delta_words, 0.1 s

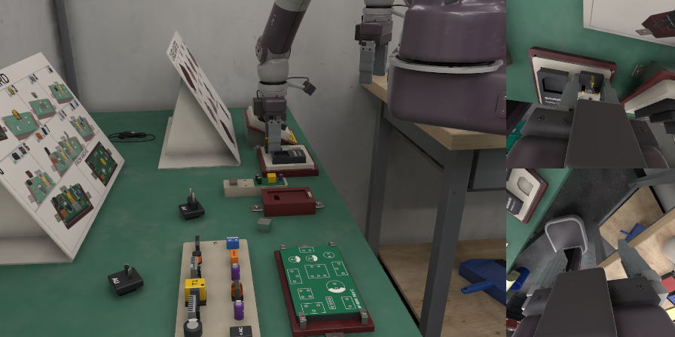R 282 231 1121, 0 100 0, 51 0 86, 94. L 43 383 1054, 0 100 0, -10 0 100, 39. Base. Camera 422, 0 39 92, 100 1 0

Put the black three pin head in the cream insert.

R right 0 L right 1 down 1 tipaway 0 open 15 B500500500
